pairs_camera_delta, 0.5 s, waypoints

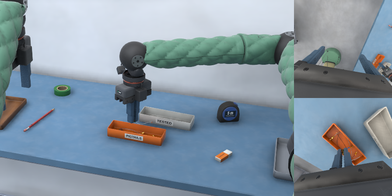R -45 63 1544, -4 90 44, 73 -28 63, 8. L -298 -11 1098, -4 89 45, 24 -42 87, 110. Camera 819, 4 -89 -45

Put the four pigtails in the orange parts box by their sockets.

R: position x=-2 y=+0 z=+7 rotation rx=+0.0 ry=+4.3 rz=+2.6 grip=-3 | L: position x=+0 y=+0 z=+0 rotation rx=+0.1 ry=+0.0 rz=+0.0
